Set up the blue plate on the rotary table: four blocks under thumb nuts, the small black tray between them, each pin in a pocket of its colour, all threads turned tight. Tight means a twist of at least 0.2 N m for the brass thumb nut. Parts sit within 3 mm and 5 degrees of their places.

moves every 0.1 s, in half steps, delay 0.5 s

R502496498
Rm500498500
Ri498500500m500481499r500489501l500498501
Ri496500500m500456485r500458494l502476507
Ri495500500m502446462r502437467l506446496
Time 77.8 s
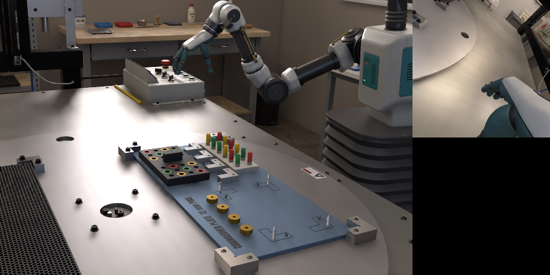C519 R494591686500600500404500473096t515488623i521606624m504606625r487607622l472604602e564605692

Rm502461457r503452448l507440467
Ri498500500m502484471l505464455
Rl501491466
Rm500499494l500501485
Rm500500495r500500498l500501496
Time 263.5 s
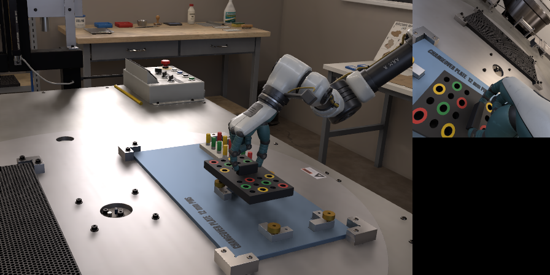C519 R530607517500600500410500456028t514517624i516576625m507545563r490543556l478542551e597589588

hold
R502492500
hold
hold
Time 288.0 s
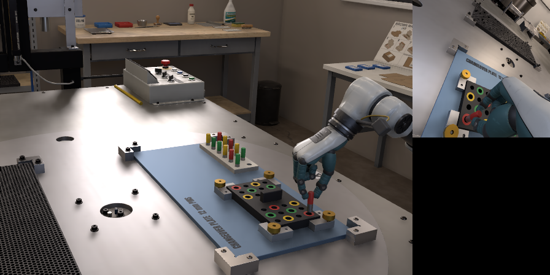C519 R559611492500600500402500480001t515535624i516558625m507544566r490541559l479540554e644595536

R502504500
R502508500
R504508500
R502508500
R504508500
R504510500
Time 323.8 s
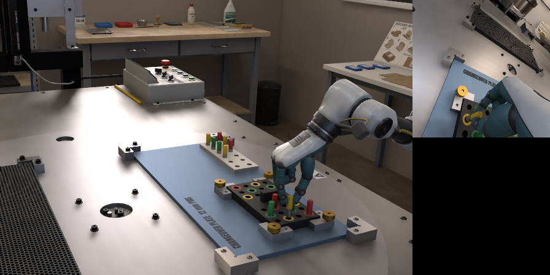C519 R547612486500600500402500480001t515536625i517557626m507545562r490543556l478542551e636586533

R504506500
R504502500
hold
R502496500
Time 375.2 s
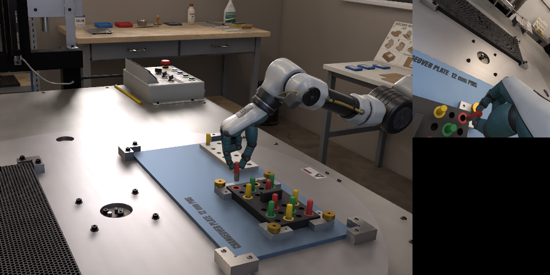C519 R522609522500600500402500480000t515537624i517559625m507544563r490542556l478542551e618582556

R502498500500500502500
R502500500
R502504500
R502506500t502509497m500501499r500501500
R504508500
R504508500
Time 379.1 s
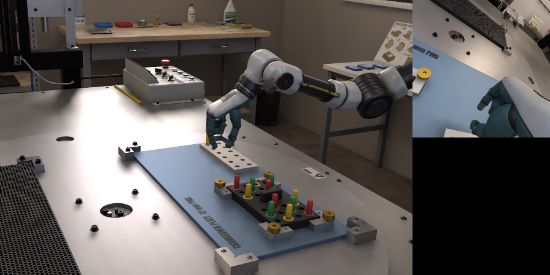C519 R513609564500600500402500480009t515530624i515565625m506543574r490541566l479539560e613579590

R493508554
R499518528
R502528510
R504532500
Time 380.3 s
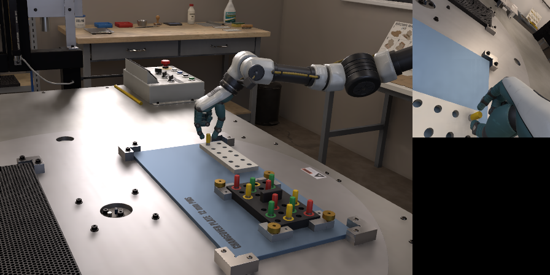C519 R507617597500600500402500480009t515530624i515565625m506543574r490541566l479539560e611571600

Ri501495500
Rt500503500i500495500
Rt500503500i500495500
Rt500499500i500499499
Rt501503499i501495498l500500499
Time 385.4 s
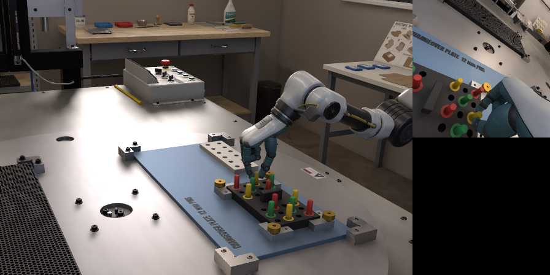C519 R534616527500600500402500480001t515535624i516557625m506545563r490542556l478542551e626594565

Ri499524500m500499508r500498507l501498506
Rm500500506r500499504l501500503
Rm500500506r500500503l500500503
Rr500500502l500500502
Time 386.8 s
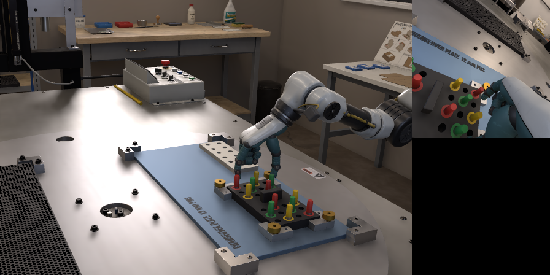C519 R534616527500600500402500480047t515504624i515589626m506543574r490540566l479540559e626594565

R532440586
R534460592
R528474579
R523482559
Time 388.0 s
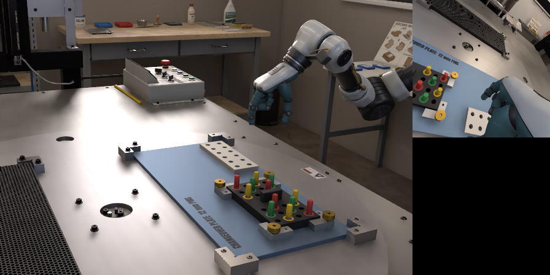C519 R542590550500600500402500480047t515504624i515589626m506543574r490540566l479540559e620586595

hold
hold
hold
hold
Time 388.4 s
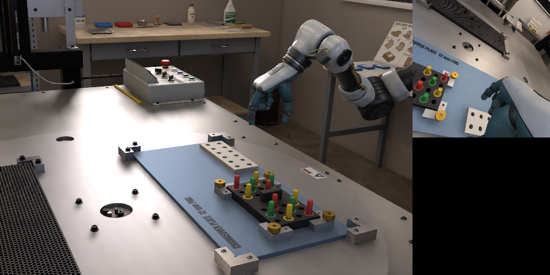C519 R542590550500600500402500480047t515504624i515589626m506543574r490540566l479540559e620586595

hold
hold
hold
hold
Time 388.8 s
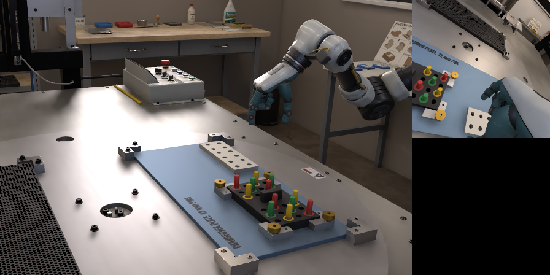C519 R542590550500600500402500480047t515504624i515589626m506543574r490540566l479540559e620586595

hold
hold
hold
hold
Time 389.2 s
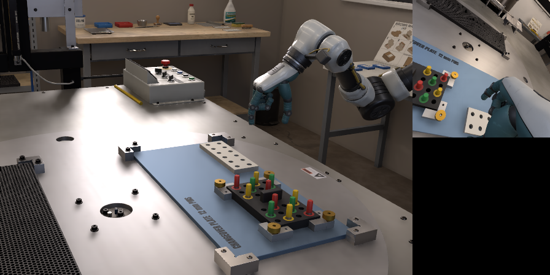C519 R542590550500600500402500480047t515504624i515589626m506543574r490540566l479540559e620586595

done
